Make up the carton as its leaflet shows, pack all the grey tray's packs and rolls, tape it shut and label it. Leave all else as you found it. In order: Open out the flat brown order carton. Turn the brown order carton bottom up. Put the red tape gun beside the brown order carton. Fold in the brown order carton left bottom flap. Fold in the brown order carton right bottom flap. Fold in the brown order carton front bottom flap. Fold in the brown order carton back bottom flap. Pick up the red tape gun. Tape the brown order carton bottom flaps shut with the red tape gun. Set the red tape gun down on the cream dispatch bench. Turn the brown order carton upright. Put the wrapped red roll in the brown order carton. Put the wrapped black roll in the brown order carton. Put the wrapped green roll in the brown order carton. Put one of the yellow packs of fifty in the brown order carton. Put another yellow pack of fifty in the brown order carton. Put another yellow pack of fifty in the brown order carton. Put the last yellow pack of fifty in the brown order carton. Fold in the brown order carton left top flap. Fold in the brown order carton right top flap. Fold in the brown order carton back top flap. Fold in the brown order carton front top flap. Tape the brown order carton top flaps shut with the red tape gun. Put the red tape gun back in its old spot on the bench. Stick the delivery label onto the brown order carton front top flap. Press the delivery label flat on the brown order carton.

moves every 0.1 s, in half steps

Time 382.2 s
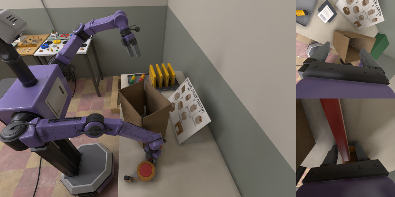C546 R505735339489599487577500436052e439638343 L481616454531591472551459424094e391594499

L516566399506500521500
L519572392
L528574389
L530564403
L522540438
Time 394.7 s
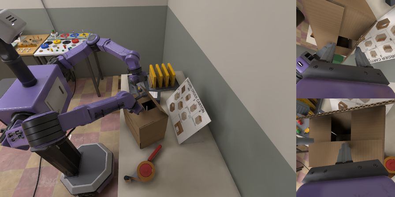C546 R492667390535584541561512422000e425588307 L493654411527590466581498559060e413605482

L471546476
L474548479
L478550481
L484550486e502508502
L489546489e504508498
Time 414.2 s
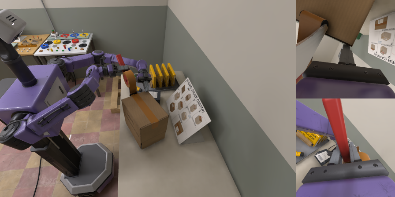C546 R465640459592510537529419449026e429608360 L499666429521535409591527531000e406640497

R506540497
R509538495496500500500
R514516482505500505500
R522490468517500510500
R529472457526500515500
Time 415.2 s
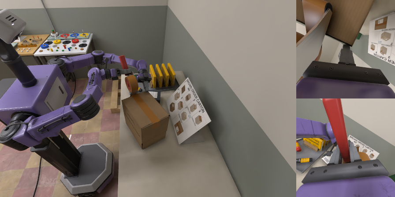C546 R470638450590514540540441430026e435611349 L499666429521535409591527531000e406640497

R473432553
R484410534
R497394512
R500396502
R502428500
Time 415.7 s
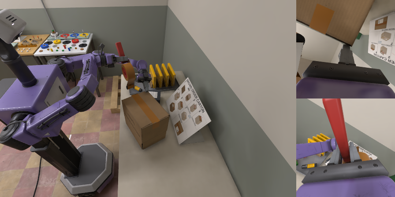C546 R466618458590514540541443429026e430604354 L499666429521535409591527531000e406640497

R502466504
hold
hold
hold
R504502498
hold
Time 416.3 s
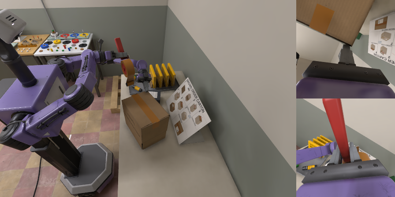C546 R466613459590514540541443429026e430602354 L499666429521535409591527531000e406640497

R515500476495500507500
R530500431487500523500
R548502389482498534500e537504392
R554510368479496540500
R555524364479496540500
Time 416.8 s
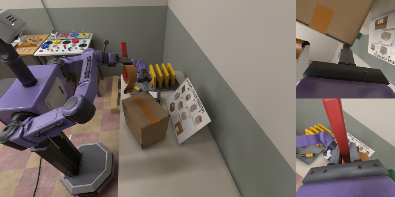C546 R473614439584537539554446435026e435603337 L499666429521535409591527531000e406640497

R552538369479498540500
R547552375479498540500
R547564379479500542500
R545570379481500542500 L499502506
R545576381481500540500 L494474513
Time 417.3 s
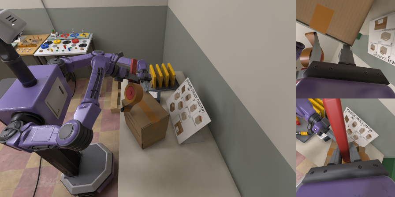C546 R484628410567567532570457443026e438609313 L499666429521536409591527531000e406640497

R543576380481502540500e493538425 L489444521
R538574382481502538500e490534434 L485422522
R535572379483504538500 L486432518502500500500
R535570379484506536500 L491460509
R537570380484508536500
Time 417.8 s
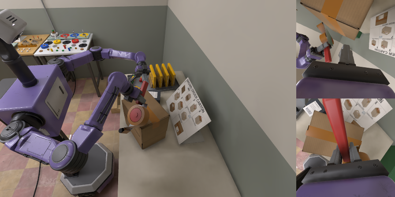C546 R493645382544587521579473446026e435616298 L497653433521538410591527532000e403634501

R539572380482508536500 L500500500
R539572380482508534500
R537570382482508534500
R534574385482510532500
R531582391480510532500
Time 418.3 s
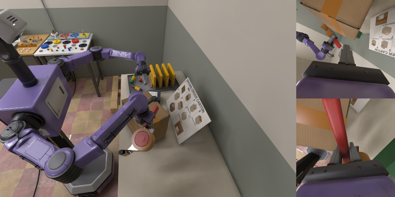C546 R502663355519598507581488443026e433619292 L497653433521538410591527532000e403634501

R525596406478510530500
R519612430478510530500
R508626453478510530500e525544545
R502634470479510528500
R496638481479508524500
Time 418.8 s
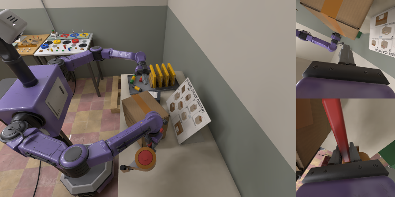C546 R505691341495600492578499438026e437627299 L497653433521538410591527532000e403634501

R497638488484506516500
R499638492489504511500
R499638492
R499624494
R498602498
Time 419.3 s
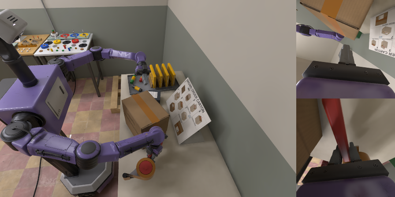C546 R505722339488598487577501436026e439642310 L497653433521538410591527532000e403634501

R500576502
R498558504
R498542502
R498530500
R500520502
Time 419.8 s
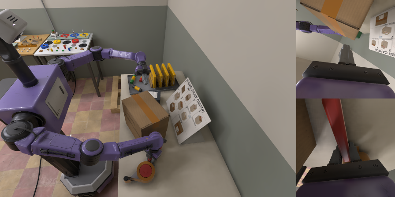C546 R505735339489598487577500436026e438650317 L497653433521538410591527532000e403634501

R500510500
R498506502500500500526
hold
hold
hold
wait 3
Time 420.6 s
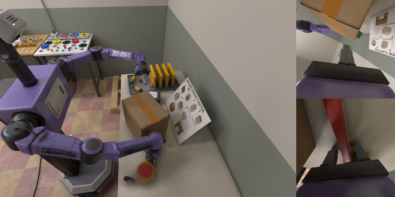C546 R505735339489598486577500436052e438651318 L497653433521537410591527532000e403634501

hold
L502500498
hold
hold
L502500498
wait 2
R500464500502500502500
R502424500502498502500
R502394500
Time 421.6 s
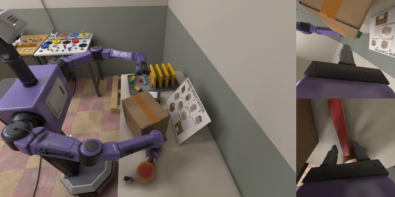C546 R506727339489598487577500436052e439648315 L498653433521537410591527532000e404634500

R500392500
R498396498
R500406498
R500438500
R500472500
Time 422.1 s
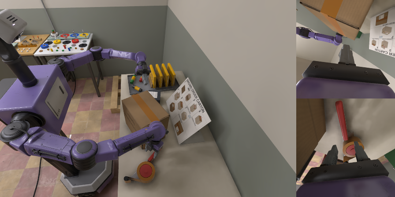C546 R506707339489598487577501436052e440635307 L497653433521537410591527532000e404634500

hold
hold
R500500500
B501500500
B508500503
B520500509
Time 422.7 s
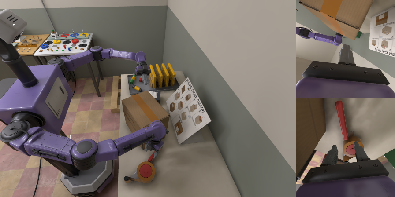C546 R506706339488598487577501436052e441635308 L498653433521537410591527532000e405634500

B534501517
B546501525
R509506505 L509508507 B554502527
B557502527
B555502525
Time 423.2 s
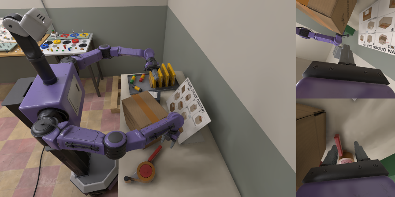C546 R534707356489598486582501443052e471635319 L518653449528538412588527539000e419634509

B550501521
B541501518
R497498497 L497496495 B529501513
B514501507
hold
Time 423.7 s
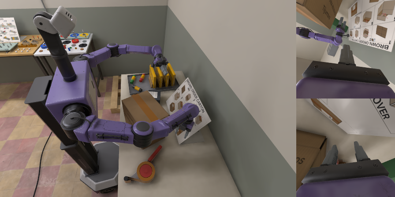C546 R555708371490598485585501448052e493635330 L534654462533537413585528544000e431634516

hold
hold
hold
hold
hold
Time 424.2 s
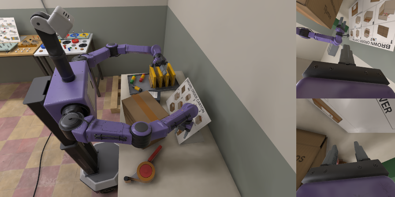C546 R554707370490598485585501447052e493635329 L533653461533538413586527544000e431634516

hold
hold
hold
hold
hold
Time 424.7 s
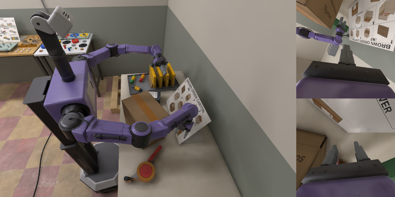C546 R554707369490598485585501447052e493635329 L533653461533538413586527544000e431634516

R484502500516520494500 L488510499519500482540 B500500500
R467502500532540488500 L474518495540498467540
R458500495545552485500 L466518489551498454540
R460496494552554485497 L467512485551498447517
R469498492554552483500 L473510485546500444500
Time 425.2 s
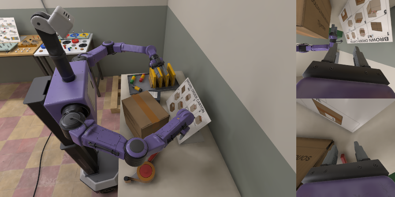C546 R548707369498599511568509427049e487639308 L528656460545550426587492548050e422632521

R474498495553552481500 L476510488542500441500
R478496496553552481500 L476510488539502440500
R478494496553552481500 L473510485537504439500
R481492493553548479500 L466508481535506437500
R483492493554546477500 L463510476531506436500
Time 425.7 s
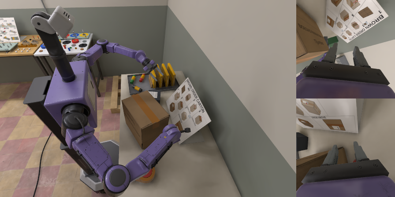C546 R542707368525585546538535414049e470645285 L522659457567543440571438535050e409632526

R487492495554540477500 L455514474529510435500
R488490497554534477500 L450518470527512437500
R490490497549524478500 L444524469524514440500
R492490498545516477500e474498481 L441530466521518445500e470504504
R492490500541508478500 L441538466519518451500e478504505
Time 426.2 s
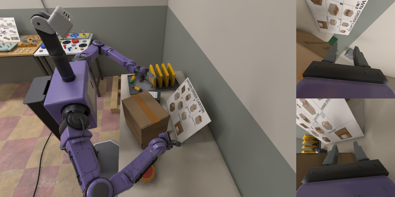C546 R540704367552556565526562426049e456644275 L510663450577519439534407513050e398635528

R492492500536504481500 L442544468515518458500e485506500
R492492498531500483500e505478497 L442552470514516464500
R492490498531496483500e514478504 L440558470515516467500
R490488497535486478500 L432574466517520465500
R482490499539476477500 L423590463519524466500
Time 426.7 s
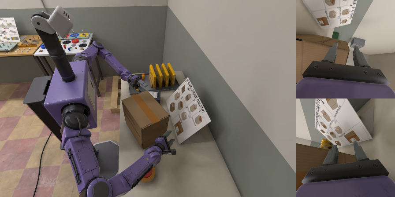C546 R538702366558528577537575445049e457641275 L496676443572504431504400498050e396638528

R478490498537462479500 L416600459521528466500
R473492501532450481500 L416602459521530466500
R469494500522438485500 L416604459521532466500
R465496499514430487500 L424594466520530470500
R466500497504426491500 L452562477513520481500
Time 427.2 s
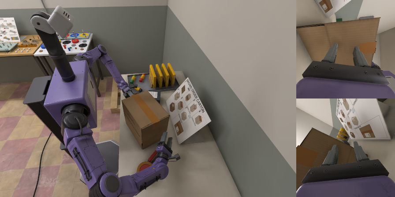C546 R532701366524502597562577483049e464645280 L476699434555500416475405484050e401645526

R466502495498426491500 L480526491
R467500493494426490500
R467502491494426490500
R471500490492428492500
R470502488492434492500
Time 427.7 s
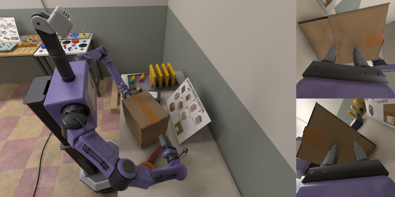C546 R524702364466506594566572519049e477648296 L474702432551500414471406483050e403646526

R459502481492444492500
R454502478496456493500
R467498483499474496500
R485498494
hold
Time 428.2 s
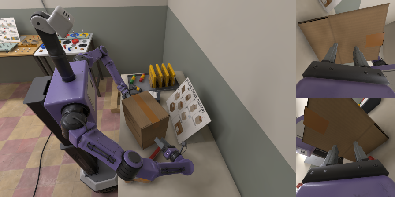C546 R517702360440511579561571536049e482649302 L474702433551500414471406483050e403646526

hold
hold
hold
hold
hold
R491500520499496502500 L508500479500498500500
